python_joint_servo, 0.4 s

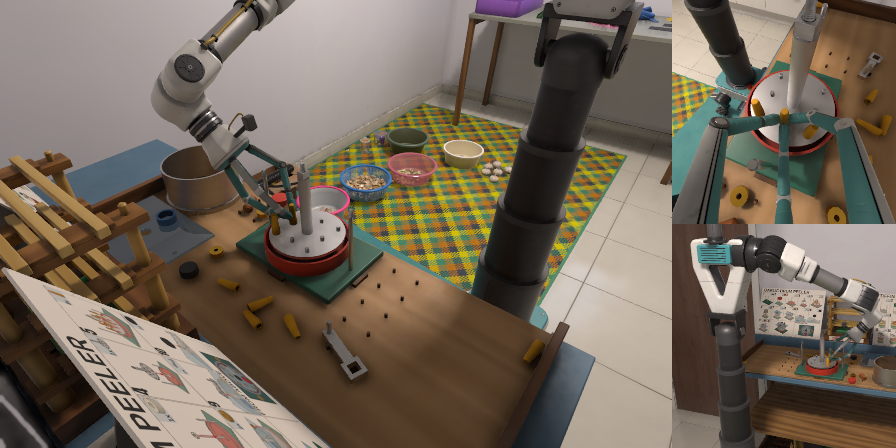R joints 35 57 -54 75 110 -81 9, 424 -341 90, -24 64 -73, 95 -1 -32, 7, tips 0 -11 198, 11 6 199, -5 3 197. Torso joints 540. Base. Camera 866 172 567, -60 -53 -60, -65 76 -2
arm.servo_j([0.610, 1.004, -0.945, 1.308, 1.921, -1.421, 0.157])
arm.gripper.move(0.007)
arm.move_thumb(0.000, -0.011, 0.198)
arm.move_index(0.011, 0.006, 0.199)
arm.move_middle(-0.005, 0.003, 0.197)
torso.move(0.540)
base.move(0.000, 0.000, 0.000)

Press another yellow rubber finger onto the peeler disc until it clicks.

arm.servo_j([0.613, 1.026, -0.938, 1.347, 1.929, -1.425, 0.183])
arm.gripper.move(0.000)
arm.move_thumb(0.000, -0.004, 0.196)
arm.move_index(0.002, -0.001, 0.195)
arm.move_middle(-0.002, 0.001, 0.196)
